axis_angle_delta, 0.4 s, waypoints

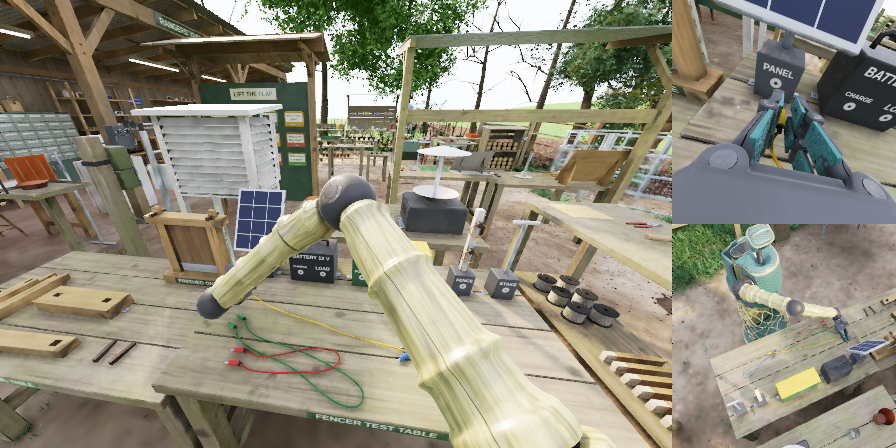R 858 184 91, 88 -26 -40, -28 -96 0, 13. Head -10 26. Camera 141 -14 655, 89 -15 -44, -17 -99 0

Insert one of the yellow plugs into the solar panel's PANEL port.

position: 3.8 1.4 -1.5; rotation: -0.09 -0.50 -0.86 2.9; gripper: 0.0
head: 0.1 0.0
